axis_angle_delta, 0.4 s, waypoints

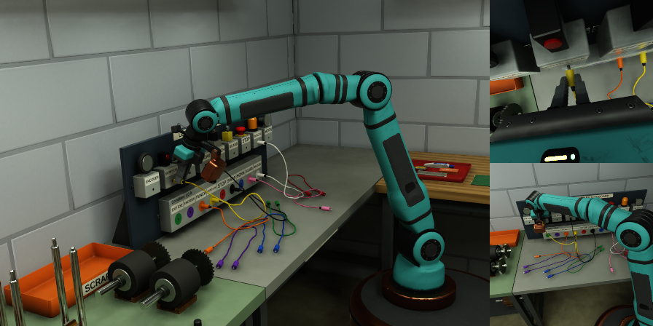R 568 650 202, 42 9 -90, 20 -98 0, 14. Camera -695 1761 668, 64 -72 -25, -75 -65 -5

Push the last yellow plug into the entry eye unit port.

position: 1.2 0.3 0.0; gripper: 0.0
